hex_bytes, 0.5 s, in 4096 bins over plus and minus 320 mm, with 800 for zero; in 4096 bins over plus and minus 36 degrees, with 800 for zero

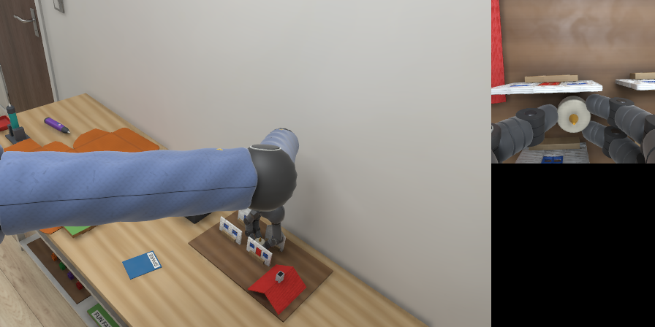R 142 973 933, -9 99 -8, -67 0 74, 25, tips 0 -26 176, 15 22 178, -15 21 178. Camera 1019, 6 58 81, 100 -10 0

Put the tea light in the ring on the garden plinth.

8DE8ED6498227EF695EE0800800800800800800800800800
